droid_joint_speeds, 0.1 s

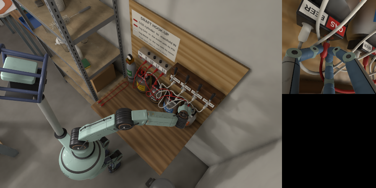R joints 42 42 61 -116 -53 9, 648 -372 264, 77 19 -61, -17 98 10, 6, tips 0 -22 145, 5 1 147, -4 3 147. Torso joints 227. Base. Camera 4 -505 1444, 36 33 -87, 68 -74 0

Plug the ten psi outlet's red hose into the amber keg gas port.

[0.01, -0.02, 0.05, 0.02, 0.01, -0.04, 0.73, 0.000, 0.000, 0.000, 0.000, 0.000, 0.000, 0.000, 0.000, 0.000, 0.000, 0.000, 0.000, 0.00]
